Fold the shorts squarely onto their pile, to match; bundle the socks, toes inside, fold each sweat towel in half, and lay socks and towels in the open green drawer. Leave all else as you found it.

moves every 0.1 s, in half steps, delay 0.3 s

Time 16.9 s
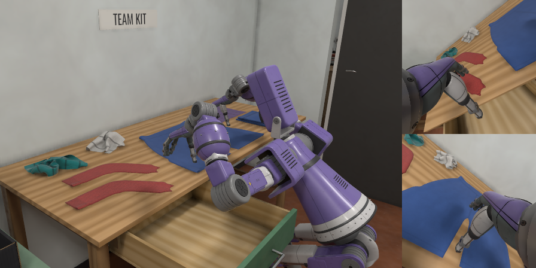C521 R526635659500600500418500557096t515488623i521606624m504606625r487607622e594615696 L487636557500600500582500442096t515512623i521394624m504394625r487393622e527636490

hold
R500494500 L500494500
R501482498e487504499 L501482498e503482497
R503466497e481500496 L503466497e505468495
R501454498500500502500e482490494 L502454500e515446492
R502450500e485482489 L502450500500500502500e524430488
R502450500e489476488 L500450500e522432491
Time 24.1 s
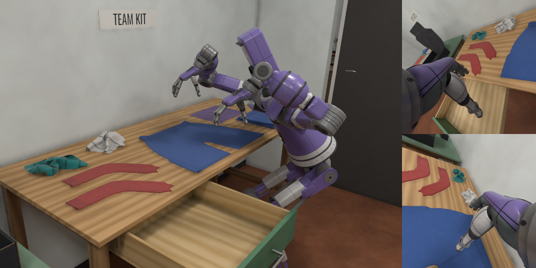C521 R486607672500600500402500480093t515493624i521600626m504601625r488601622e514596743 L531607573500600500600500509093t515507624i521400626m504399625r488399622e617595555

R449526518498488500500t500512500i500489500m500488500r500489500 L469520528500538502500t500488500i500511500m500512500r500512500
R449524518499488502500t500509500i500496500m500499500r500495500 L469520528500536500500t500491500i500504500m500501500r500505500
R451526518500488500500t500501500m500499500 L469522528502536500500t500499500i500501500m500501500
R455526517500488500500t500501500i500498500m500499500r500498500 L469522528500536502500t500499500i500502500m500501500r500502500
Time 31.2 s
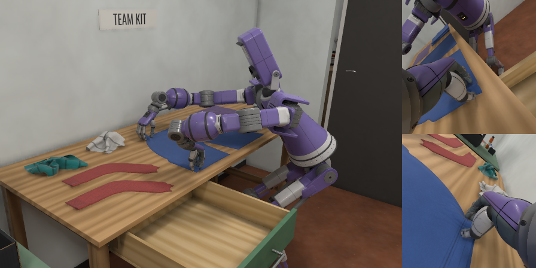C521 R435670691500600501435501424027t515520624i521562626m504564625r488561622e513630745 L500670605501600501435501424022t515470625i521433626m504433625r488438622e549605574

Rt500502500i500493500m500495500r500494499 Lt500495500i500506500m500505500r500505500
Ri500493499m500495500r500494499 L499508496t500495500i500506500m500505500r500505500
Ri500492499m500495500r500494500 Lt500494500i500507500m500506500r500505500
Ri500493499m500495500r500495500 L499508496t500494499i500508499m500506499r500506500
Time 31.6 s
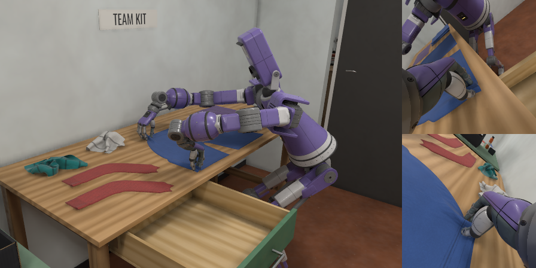C521 R435670691500600500435500424020t515522625i521556626m504558625r488554622e513630745 L500670605500600501435501424013t515466625i521438626m504437626r488444622e549605574

Ri500494499m500495500r500496500 Lt500493499i500503499m500507499r500506500
Rm500495500 L497508497t500492499m500507499
Rm500495499 Lt501497499
Rt500514498i499496499m500498499 Lt502490496i500507498m501503498r500498499
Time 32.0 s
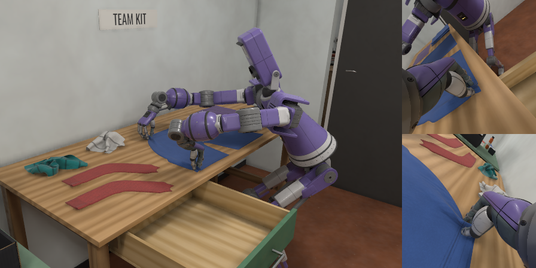C521 R435670691500600500435500424013t515522625i522549625m504552626r487548622e513630745 L500670605500600501435501424006t514463625i521442626m504441626r487450622e549605574

Rt502527493i498490495m500496497 Lt503477490i500515495m501506496
Rt503538487i497484492m501493496 L499506496t505466484i499520492m501510495
Rt504536485i498482490m501492495 Lt505465483i498521491
L500508498
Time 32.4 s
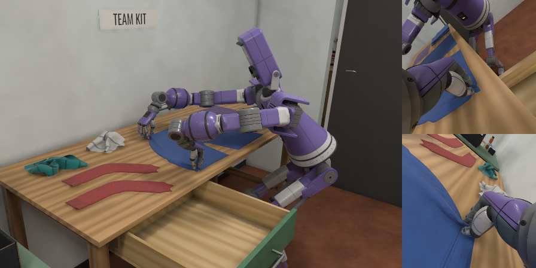C521 R435670691500600500435500424004t515528624i520546624m504548625r487547622e513630745 L500670605500600500435500424002t514460624i521443626m504443625r487450621e549605574

Rt504535485m500490495 Lt505466482
R500508500t503535485i497482490 L501508498m501510495r500501500
hold
Li492518492
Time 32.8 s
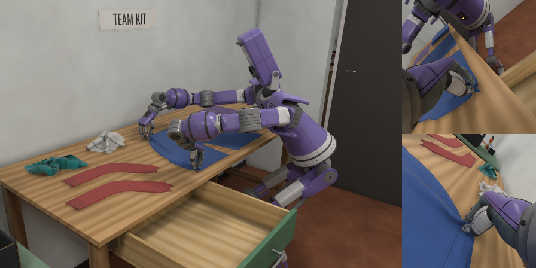C521 R435670691500600500435500424002t516530624i521547624m505548625r487547622e513630745 L500670605500600500435500424000t517459625i527446625m504445624r487449621e549605574

hold
hold
Ri497481490 Li491517492
R500510500 Lm500508497
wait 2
Rt503535485 Lt503466482
hold
R498508500 Li492518492
Lm500508496
Li495519491
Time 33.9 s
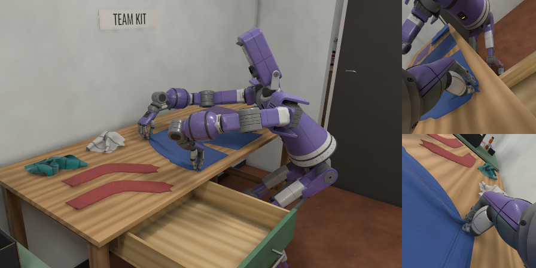C521 R435670691500600500435500424002t516530624i521547625m505548625r487547622e513630745 L500670605500600500435500424000t517458624i528446625m505446624r487450622e549605574

Li500521490
R500510500
hold
hold
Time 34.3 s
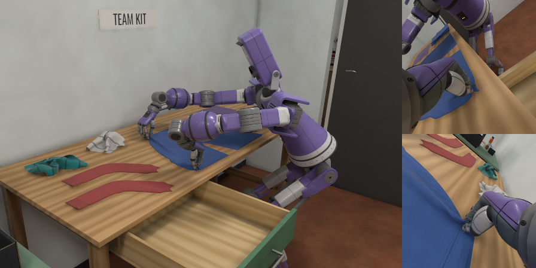C521 R435670691500600500435500424002t516530624i521547625m505548625r487547622e513630745 L500670605500600500435500424000t514458624i520444626m504446624r487450622e549605574

hold
R500504500 L501494498i495520491
R500498502 L502480500
R500490502 L504458501
R501482504 L508444506i500522490
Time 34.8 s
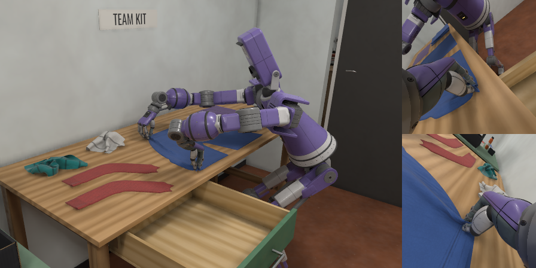C521 R435670691500600500435500424002t516531624i521547625m505548625r487547622e513630745 L500669605500600500435500424000t515457624i521444626m504446624r487450622e549605574

R503476503 L510436510500498500500
R503476503 L511438512
R503478505 L512438516500498500500
R504480507 L515442519500498500500
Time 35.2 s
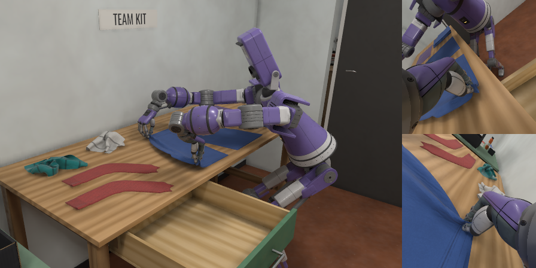C521 R435667692500600500435500424002t516531624i521547625m505548625r487547622e513629746 L502659606500600500435500424000t515457624i520444626m504446624r487450622e551600573

R504480507500498500500 L518444523500498500500
R504480507 L520444524500496500500
R506480509 L521446528
R506480509500498500500 L521448530500498500500
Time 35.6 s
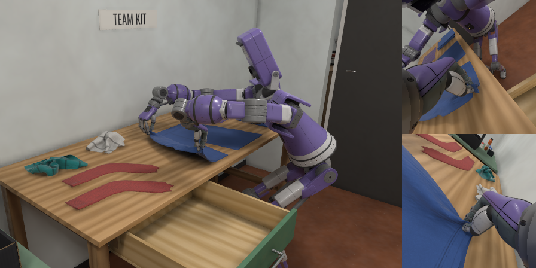C521 R436663693500600500435500424002t516531624i521547625m505548625r487547622e513627747 L505647610500600500436500423000t515457624i520444626m504446624r487450622e554594572

R506482509 L524450531500498500500
R506482509500498500500 L526452531500496500500
R507482511500498500500 L527454535
R507482511500496500500 L529454538
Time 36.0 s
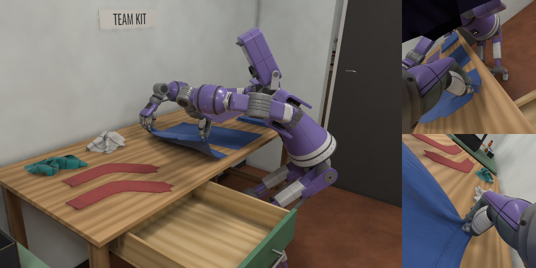C521 R437658695500600500436500423002t516531624i521547625m505548625r487547622e514626749 L510634617499600499438499421000t515457624i520444626m504446624r487450622e558588572

R509484510 L530458540500498498500
R509484510500498500500 L529462538502496500500
R506486509500498500500 L526470533502496500500e508492498
R506490507 L520478524e501506496
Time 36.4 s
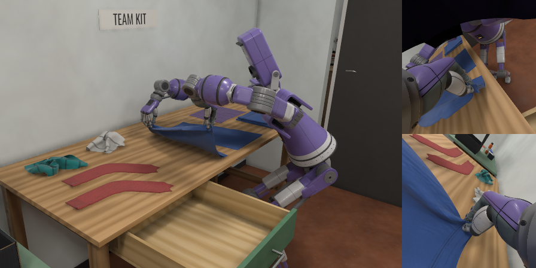C521 R439655697500600500438500422002t516531624i521547625m505548625r487547622e515624751 L515626624500600499439499421000t515457624i520444626m504446624r487450622e560583572

R503496503 L509490512
hold
hold
hold
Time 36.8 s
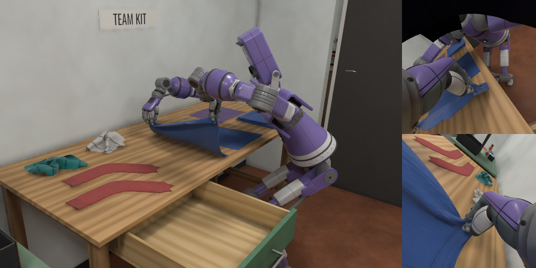C521 R440653698500600500438500421002t516531624i521547625m505548625r487547622e515624753 L519622629500600500441500420000t515457624i520444626m504446624r487450622e561583572

hold
B499499500
B495495501
B488488502
B481479504
B475472505
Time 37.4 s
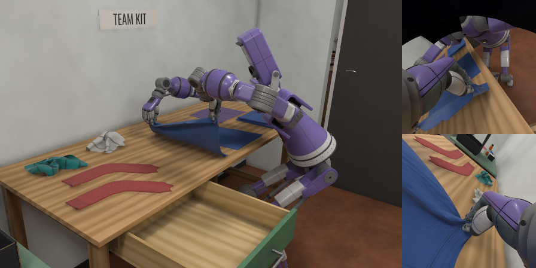C521 R440653698500600500439500421002t516531624i521547625m505548625r487547622e516624753 L519622630500600500441500420000t515457624i520444626m504446624r487450622e562583573

B472469506
B472469506
B475472505
B479478504
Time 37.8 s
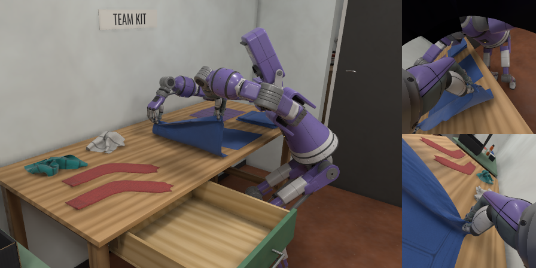C521 R449652710500600500440500420002t516531624i521547625m505548625r487547622e522624764 L529621643500600500442500419000t515457624i520444626m504446624r487450622e571583584

B486486503
hold
B499498500
hold
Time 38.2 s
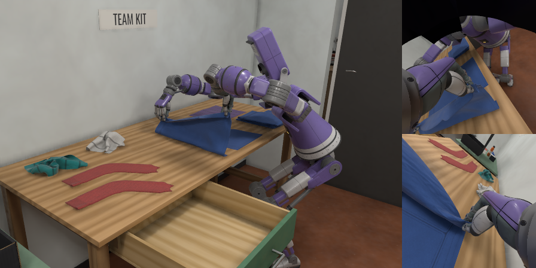C521 R455652718500600500441499420002t516531624i521547625m505548625r487547622e529624774 L536621651500600500443500418000t515457624i520444626m504446624r487450622e579583594

L500500500 B499499500
B498498501
B497496501
B496496501
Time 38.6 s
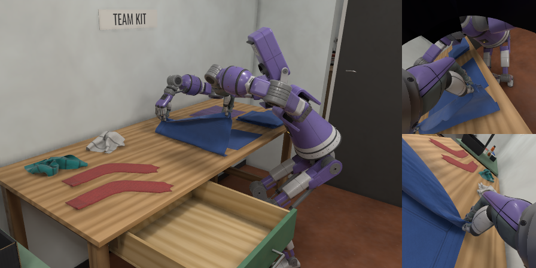C521 R455653718500600500441500420002t516531624i521547625m505548625r487547622e529624774 L536622651500600500443500418000t515457624i520444626m504446624r487450622e579583595

B495495501
B495495501
B495494501
B495494501
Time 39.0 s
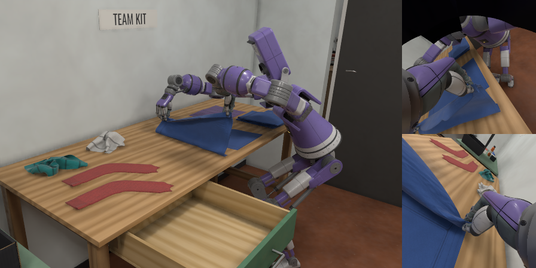C521 R457653719500600500441500419002t516531624i521547625m505548625r487547622e530624776 L538622653500600500443500418000t515457624i520444626m504446624r487450622e581583597

B494493501
B493493501
B493493501
B493493502
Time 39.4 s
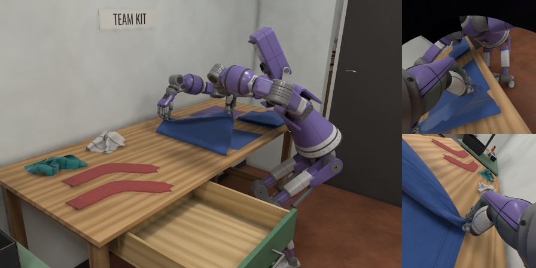C521 R458653722500600500441500419002t516531624i521547625m505548625r487547622e531624779 L540622656500600500443500418000t515457624i520444626m504446624r487450622e583583600

B493492502
B493492502
B493492501
B492492501
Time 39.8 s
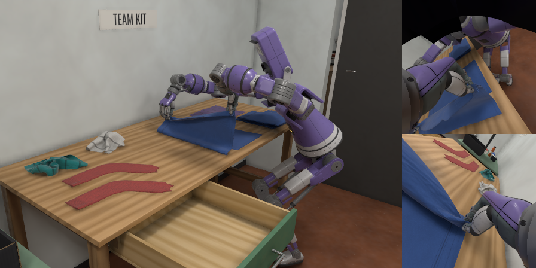C521 R460653724500600500442500419002t516531624i521547625m505548625r487547622e533624782 L542622658500600500444500417000t515457624i520444626m504446624r487450622e586583603

B492492501
B492492502
B493492502
B493492502
